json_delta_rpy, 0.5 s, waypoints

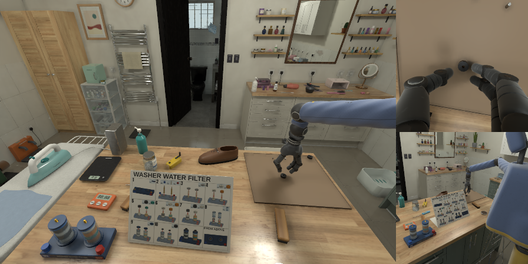R 763 -703 75, 1 0 -100, -17 -99 0, 38, tips 0 -31 177, 15 30 178, -15 30 178. Base. Camera 144 -33 779, 83 -22 -51, -25 -97 0

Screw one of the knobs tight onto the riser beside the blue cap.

{"arm": {"position": {"x": 0.7, "y": -0.2, "z": -42.8}, "thumb": {"thumb_x": 0.0, "thumb_y": 0.0, "thumb_z": 0.5}, "index": {"index_x": 0.0, "index_y": -0.9, "index_z": -0.6}, "middle": {"middle_x": 0.0, "middle_y": 0.3, "middle_z": 0.1}}}
